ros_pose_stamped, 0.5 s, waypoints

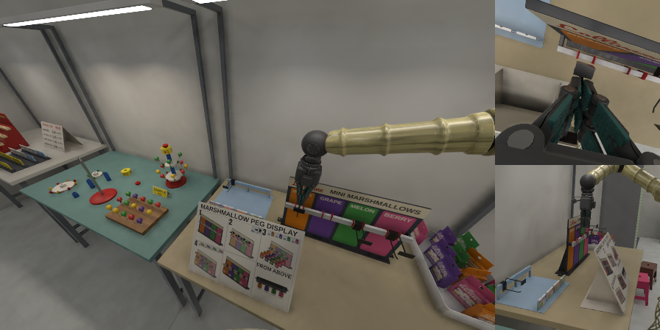R 612 -215 299, 0 2 -100, -38 -93 -1, 3. Base. Camera 140 -1 761, 84 0 -55, 0 -100 0
pose: {position: {x: 0.6121, y: -0.2149, z: 0.2992}, orientation: {x: -0.981, y: 0.193, z: 0.004, w: 0.008}}
gripper: {position: 0.0034}
base: {forward: 0.0000, left: 0.0000, turn_left: 0.000}

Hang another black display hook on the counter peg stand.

pose: {position: {x: 0.5728, y: -0.3273, z: 0.2853}, orientation: {x: -0.981, y: 0.193, z: 0.006, w: 0.004}}
gripper: {position: 0.0000}
base: {forward: 0.0001, left: 0.0000, turn_left: 0.000}
